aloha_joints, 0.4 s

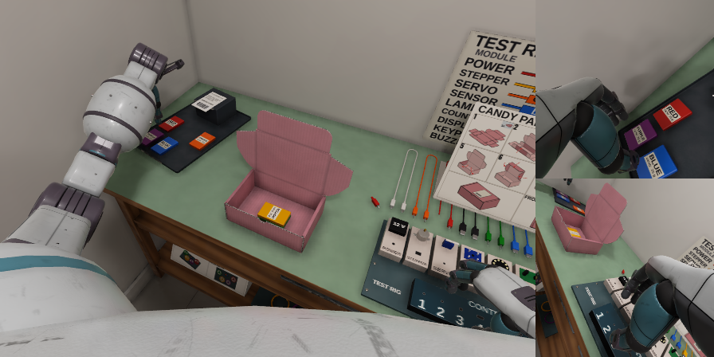R joints 62 55 -51 127 56 -53 8, 599 -90 965, 17 13 -98, 58 79 21, 60, tips 21 18 153, 30 98 155, 5 98 154. L joints 41 51 19 72 6 -92 59, 566 921 928, -1 -1 -100, 5 -100 1, 59, tips 22 -18 153, 30 -98 155, 6 -98 155. Torso joints 491. Base. Camera 167 28 1558, 51 46 -72, 68 -74 1
[0.712, 0.887, 0.327, 1.250, 0.101, -1.609, 1.026, 0.50, 0.022, -0.018, 0.153, 0.030, -0.098, 0.155, 0.006, -0.098, 0.155, 1.079, 0.953, -0.892, 2.216, 0.982, -0.933, 0.143, 0.50, 0.021, 0.018, 0.153, 0.030, 0.098, 0.155, 0.005, 0.098, 0.154, 0.491, 0.000, 0.000, 0.000]

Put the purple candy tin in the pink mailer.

[0.760, 0.874, 0.278, 1.039, 0.061, -1.440, 1.076, 0.50, 0.022, -0.018, 0.153, 0.030, -0.098, 0.155, 0.006, -0.098, 0.155, 1.083, 0.954, -0.889, 2.219, 0.985, -0.935, 0.144, 0.51, 0.021, 0.017, 0.153, 0.030, 0.098, 0.155, 0.005, 0.098, 0.154, 0.489, 0.000, 0.000, 0.000]
